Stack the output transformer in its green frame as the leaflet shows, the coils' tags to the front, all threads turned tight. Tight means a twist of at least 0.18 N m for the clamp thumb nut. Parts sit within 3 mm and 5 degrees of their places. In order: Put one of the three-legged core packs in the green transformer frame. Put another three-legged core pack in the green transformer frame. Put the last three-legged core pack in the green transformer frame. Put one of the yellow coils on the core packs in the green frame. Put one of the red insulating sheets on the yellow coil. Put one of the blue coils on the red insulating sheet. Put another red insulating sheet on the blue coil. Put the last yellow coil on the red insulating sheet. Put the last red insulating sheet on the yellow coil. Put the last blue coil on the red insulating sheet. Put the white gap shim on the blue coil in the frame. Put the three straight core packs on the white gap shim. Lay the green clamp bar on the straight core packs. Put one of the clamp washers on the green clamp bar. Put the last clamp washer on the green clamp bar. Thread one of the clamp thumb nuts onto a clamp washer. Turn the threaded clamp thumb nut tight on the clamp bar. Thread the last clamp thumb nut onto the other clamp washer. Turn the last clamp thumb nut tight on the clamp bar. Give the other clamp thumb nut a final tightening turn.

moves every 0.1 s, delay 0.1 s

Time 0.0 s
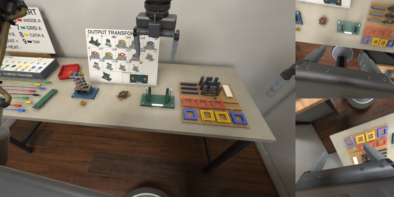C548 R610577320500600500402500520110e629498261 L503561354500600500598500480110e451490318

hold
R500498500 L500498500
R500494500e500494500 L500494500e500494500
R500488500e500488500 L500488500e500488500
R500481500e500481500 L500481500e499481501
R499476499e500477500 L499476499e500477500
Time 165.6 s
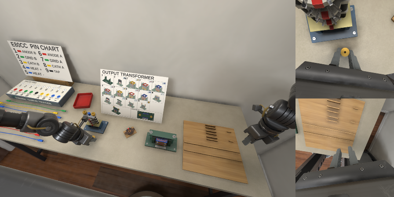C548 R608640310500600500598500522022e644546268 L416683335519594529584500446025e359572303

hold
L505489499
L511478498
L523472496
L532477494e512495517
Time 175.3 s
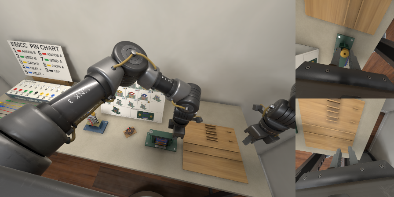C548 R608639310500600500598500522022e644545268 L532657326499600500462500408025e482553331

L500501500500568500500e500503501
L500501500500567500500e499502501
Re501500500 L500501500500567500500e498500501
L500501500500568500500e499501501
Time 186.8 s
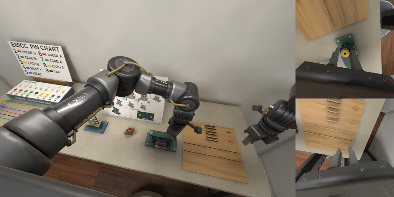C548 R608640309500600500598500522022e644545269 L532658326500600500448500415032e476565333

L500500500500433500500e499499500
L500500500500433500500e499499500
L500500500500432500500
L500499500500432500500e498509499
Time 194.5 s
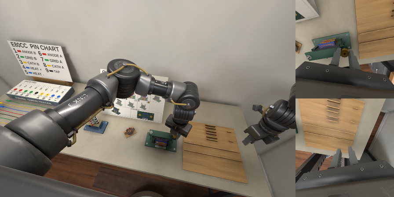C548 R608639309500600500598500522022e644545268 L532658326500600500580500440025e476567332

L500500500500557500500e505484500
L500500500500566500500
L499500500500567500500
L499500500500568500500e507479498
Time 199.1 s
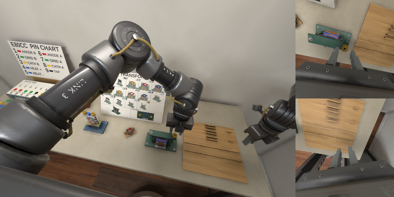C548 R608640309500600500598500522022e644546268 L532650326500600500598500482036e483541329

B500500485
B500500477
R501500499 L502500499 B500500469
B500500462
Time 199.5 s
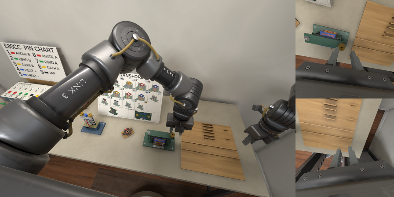C548 R608639309500600500598500522022e645546266 L532650326500600500598500482036e485541329

R501500499 B500500455
R501500499 B500500449
B500500442
R500500499500501500500 B500500437
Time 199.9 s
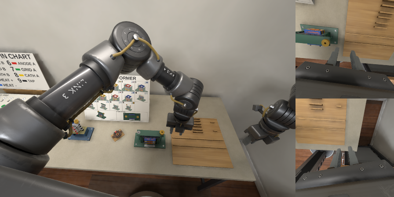C548 R608640309500600500598500522022e645546264 L532650326500600500598500482036e486541329

R500500499 B500500431
L501500499 B500500427
B500500423
R500499499 B500500420
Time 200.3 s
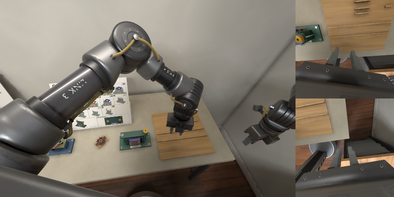C548 R608640309500600500598500521022e645546263 L532650326500600500598500482036e487541329

L500499499 B500500417
R500499499 B500500414
B500500413
R500500499 B500500415
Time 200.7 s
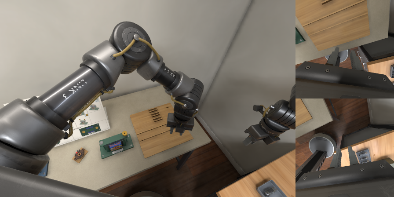C548 R608640309500600500598500521022e646546263 L532650326500600500598500482036e487541329

B499500414
B499500414
B500500416
B500500420
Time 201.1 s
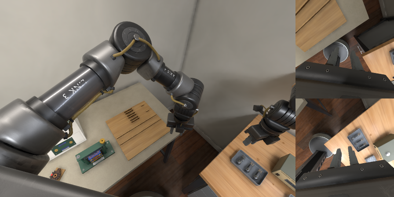C548 R608640309500600500598500521022e646546263 L532650326500600500598500482036e487541329

B500500423
B500500426
B500500431
B500500436
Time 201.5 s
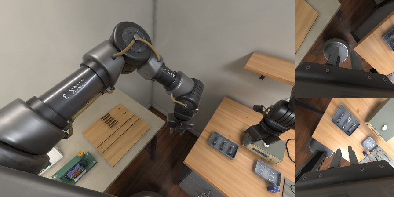C548 R608640309500600500598500521022e645546264 L532650326500600500598500482036e486541329

L499500500 B500500441
B500500448
R499500501 B500500454
B500500462
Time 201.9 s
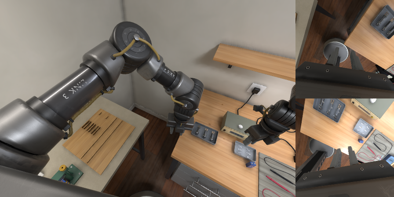C548 R608640309500600500598500521022e645546266 L532650326500600500598500482036e485541329

R498499501 L498500500 B500500469
B500500477
B500500485
R499500501500499500500 L499500501 B500500493
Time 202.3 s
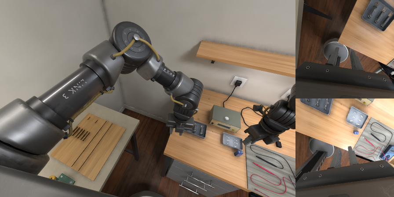C548 R608640309500600500598500521022e644546268 L532650326500600500598500482036e484541329

B495500498
B483500500
B467500501
B454500500
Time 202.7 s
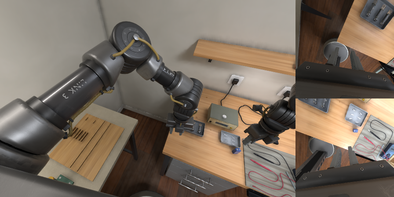C549 R607640309500600499598500522022e643546264 L531650325500600499598500482036e482541324

B445500500
B440500500
B442500501
B448500501
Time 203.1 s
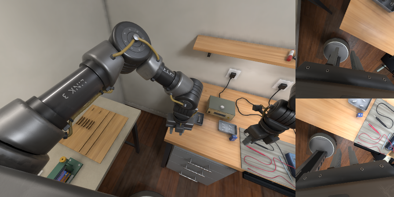C548 R608639310500600500598500522022e644546267 L532649327500600500598500482036e483541327

B460500501
L500501503 B475500500
B489500501
B498500505
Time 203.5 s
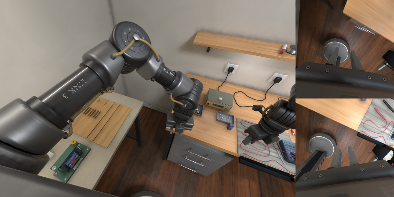C548 R608639310500600500598500522022e644546269 L532649327500600501598500482036e484541330

B501500514
B501500525
R498499500 B500500535
R497498499 B500500542
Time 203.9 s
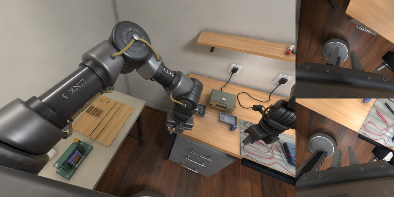C548 R607640309500600500598500522022e643546270 L531650326500600500598500482036e481541328

L498499499 B500500551
R499500501 B500500558
L499501502 B500500564
B500500570
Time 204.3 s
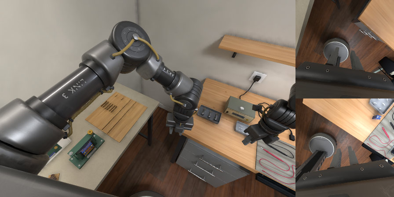C548 R607640310500600500598500522022e642546272 L531649326500600500598500482036e480541329

R498499500 B500500575
R498499500 B500500580
B500500582
B500500584
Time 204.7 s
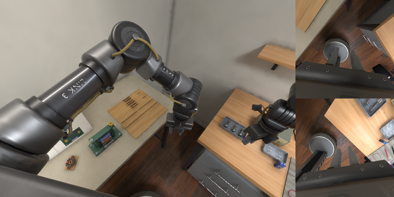C548 R607640310500600500598500522022e642546273 L531650327500600500598500482036e480541329

L500500500500499500500 B500500585
B500500583
B500500581
L499499499 B500500579
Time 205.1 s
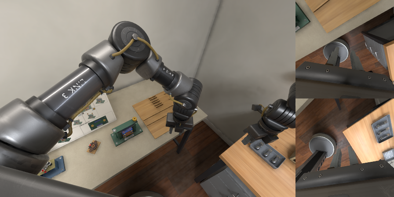C548 R607640310500600500598500522022e642546273 L531650327500600500598500483036e480541329

B500500576
B500500571
B500500565
B500500557
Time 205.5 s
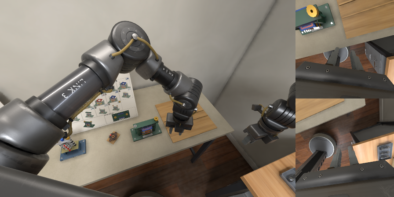C548 R607640310500600500598500522022e642546272 L531650326500600500598500483036e480541329

B500500549
R501499498 L501500499 B500500541
B500500533
R501500499 L501500499500501500500 B500500524
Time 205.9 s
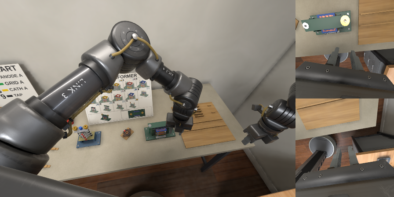C548 R607639310500600500598500522022e643546270 L531650327500600500598500483036e482541329

B500500515
R501500499 L501499499
hold
hold
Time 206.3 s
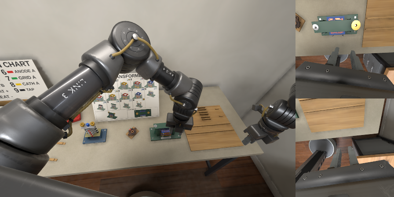C548 R608639309500600500598500522022e644546268 L532650326500600500598500482036e483541329

hold
hold
hold
L491499502500495500500
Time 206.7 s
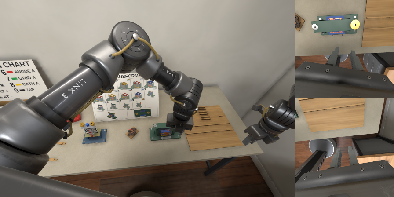C548 R608639310500600500598500522022e644546268 L532649326500600500598500482036e483541329

L481498503500489500500
L465497507500480500500
L453496509500473500500
L444495511500468500500
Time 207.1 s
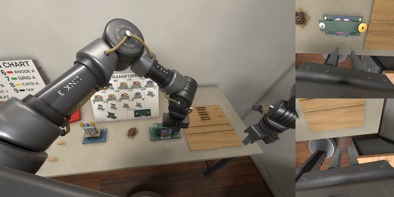C548 R607640310500600500598500522022e643546268 L523649328500600500600500499036e472540335

L442495509500467500500
L443495508500467500500
L444494507499467500500
L444494507499467500500
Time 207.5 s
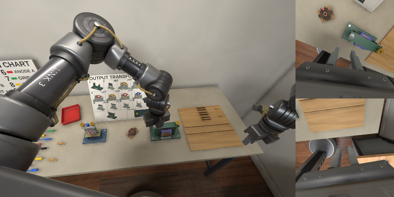C548 R608639310500600500598500522022e644546268 L501647332500600500591500542036e451539341

L444494506500467500500
L444495505500467501500e445494502
L444494504500467501500
L444494503500467500500e438503495
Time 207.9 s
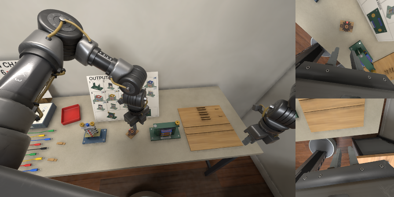C548 R608639310500600500598500522022e644546268 L480645334500600500564500577036e429537342

L443494502500466500500e435507491
L443494502499467500500
L444494502499467500500
L445495500500467500500e440504479
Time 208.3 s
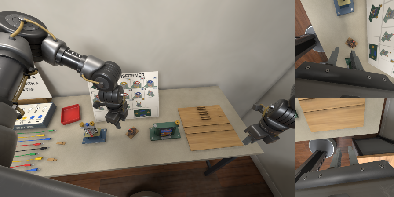C548 R608639310500600500598500522022e644545268 L458641335501600500524500597036e404538338

L445495499500467501500e439510475
L445495498500467501500e441509471
L445496498500467501500e448503469
L445497497500467500500e450499465
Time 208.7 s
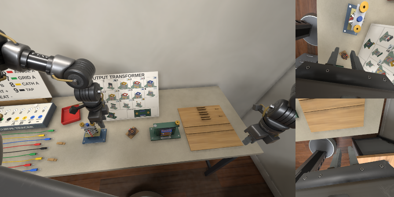C548 R608639310500600500598500522022e644546268 L437640335501600500480500598036e381541327

L444498496500467500500
L445499495500467500500
L445500495500467501500
L445502494500467501500
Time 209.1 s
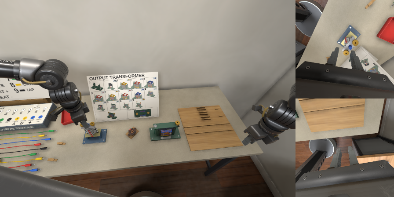C548 R608640310500600500598500522022e644546268 L416640333501600500440500580036e363543311

L445504493500467501500
L445507492500467500500
L446509491500467500500
L446512490500467500500
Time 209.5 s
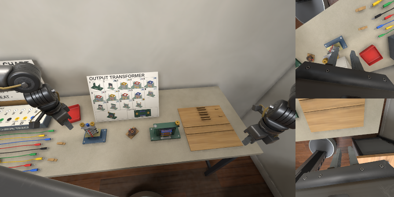C548 R608640310500600500598500522022e644546268 L394642331501600500411501546036e350548293

L446514489500467501500
L446517489500467501500
L446518488500467501500
L446519488500467500500
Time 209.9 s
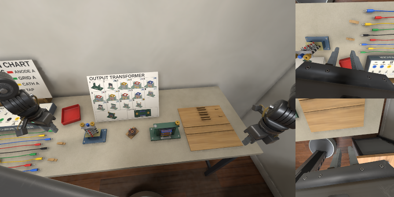C548 R608640310500600500598500522022e644546268 L374647327500600500400500503036e344554278

L445520487500467500500
L445521486500467500500
L445521484500467501500
L446521484500467501500
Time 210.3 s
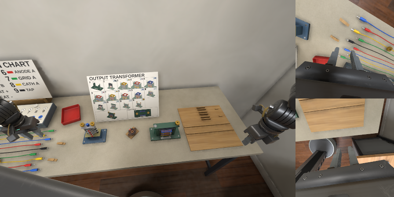C548 R608640310500600500598500522022e644546268 L353655322501600500408501460036e342556269

L447521483500467501500
L447522482500467500500
L447521481500467500500
L446520481500467501500
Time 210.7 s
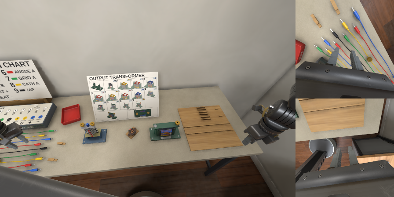C548 R608640310500600500598500522022e644546268 L332664315501600500434500425036e341557267

L446520480500467501500
L447519480501467501500
L448518479500468501500e505510519
L454516481500472501500e507515520
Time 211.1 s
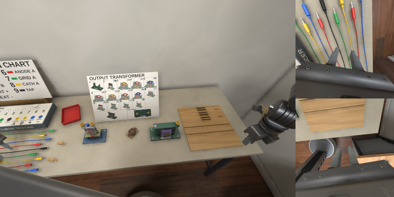C548 R608640310500600500598500522022e644546268 L311671307501600500473500404036e343559274

L464515485500478500500
L479513489500486500500e506518508
L492510495
L498507498
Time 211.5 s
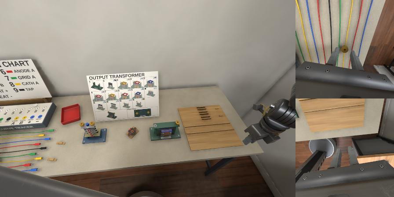C548 R608639310500600500598500522022e644545268 L299676302501600500499500400036e345565278

hold
L500500500
hold
hold
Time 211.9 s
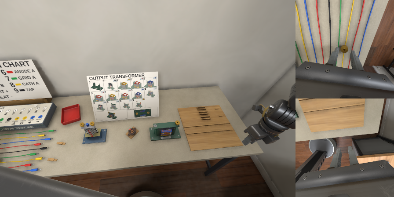C548 R608639310500600500598500522022e644546268 L299678302500600500499500400036e345566278

L500502500
L500505501
L501512501
L501516501
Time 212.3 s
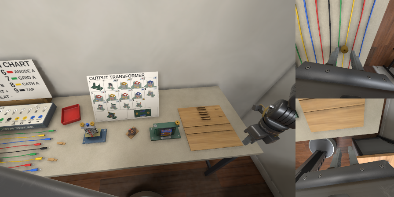C548 R608639310500600500598500522022e644546268 L299679302500600500499500400036e346568279

L500513500
L500506500
hold
L500500500501499501474
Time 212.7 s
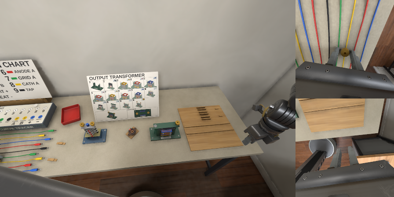C548 R608639310500600500598500522022e644546268 L299683302500600500499500400036e347571280

hold
L500500500500500500500
hold
hold
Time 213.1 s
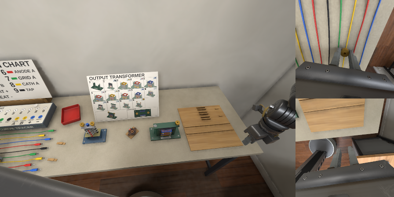C548 R608639310500600500598500522022e644546268 L299683302500600500500500400025e347571280

hold
L503491501500499500500
L507482502500498500500
L517473505500496500500
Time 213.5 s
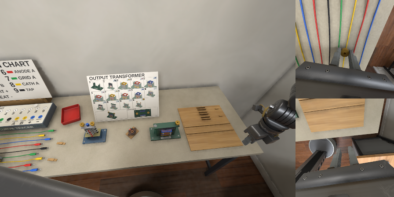C548 R608639309500600500598500522022e644546268 L300680303500600500501500400025e346567279

L529470509500495500500
L543467514500493500500
L552466518500491499500
L559467520500489499500
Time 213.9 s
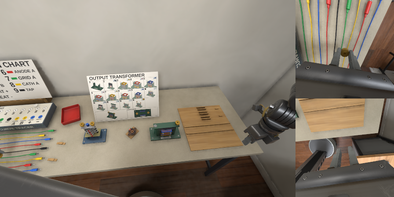C548 R608639310500600500598500522022e644546268 L314668308499600501510501400025e341556269

L561470520499489499500
L564472520499489499500
L564474520500488499500
L564475520500488500500
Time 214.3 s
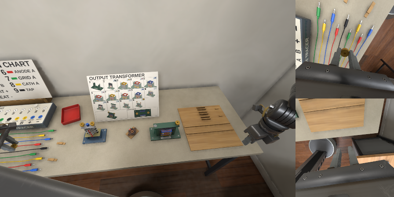C548 R608639310500600500598500522022e644546268 L338657315500600500524500403025e340553264

L564477519500488500500
L564478518499488499500
L564480517499488499500
L564481516500488499500
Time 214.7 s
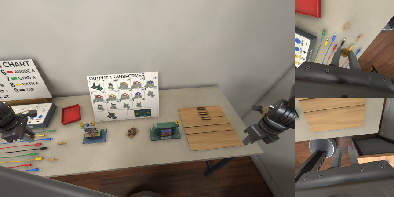C548 R608639310500600500598500522022e644546268 L362648322500600500539500408025e342554271

L564482515500488499500
L564483515500488499500
L564485515499489500500
L565488514499489500500e523503552
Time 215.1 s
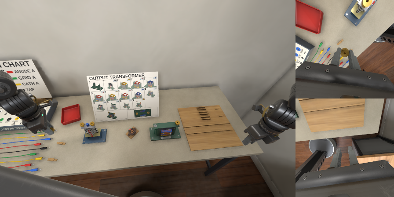C548 R608639310500600500598500522022e644546268 L386642328500600501553501415025e347556286

L565490513500488500500e528495555
L565492512500488499500e534487557
L564495512500488499500
Re499499500 L564498511499488499500e547478557
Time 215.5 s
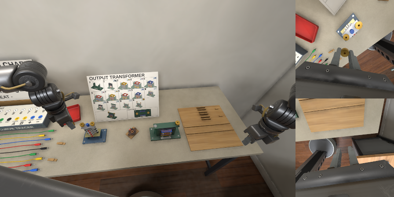C548 R608640310500600500598500522022e644546268 L411639332500600500565500424025e359554307

L564500510500488500500e555474556
L563501511500488500500e559479551
L564503509500488500500e557493544
L564507508500488499500e559502538
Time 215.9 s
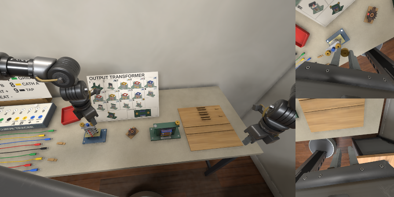C548 R608639309500600500598500522022e644545268 L435639336499600500576501435025e381546327

L565508508500488499500
L565510508500488499500
L565511507500489500500
L565512506500489500500
